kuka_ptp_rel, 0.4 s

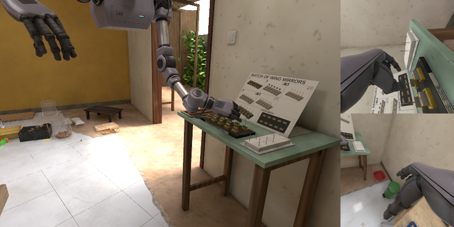R joints -24 96 92 -51 38 142, 454 -448 374, -8 16 -98, 93 37 -1, 96, tips 15 -12 123, 26 105 124, 5 106 125, -16 106 122, -40 102 103. L joints 10 -6 47 -111 -38 62, 556 276 70, 26 80 -54, -96 17 -21, 18, tips 14 -24 124, 22 -69 126, 5 -44 74, -11 -40 65, -27 -38 59. Torso joints 630. Base. Camera 1042 -566 384, -72 62 -30, 65 76 1

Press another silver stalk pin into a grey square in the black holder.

R: PTP_REL {A1 0.03, A2 -0.04, A3 0.00, A4 -0.06, A5 0.03, A6 0.03}
L: PTP_REL {A1 -0.43, A2 -0.18, A3 1.24, A4 0.85, A5 0.21, A6 -1.29}
L: GRIP(21.8)
L: SET_thumb({thumb_x -0.1, thumb_y 4.3, thumb_z 1.0})
L: SET_index({index_x 0.9, index_y -6.4, index_z 1.0})
L: SET_ring({ring_x 0.2, ring_y 0.1, ring_z 1.0})
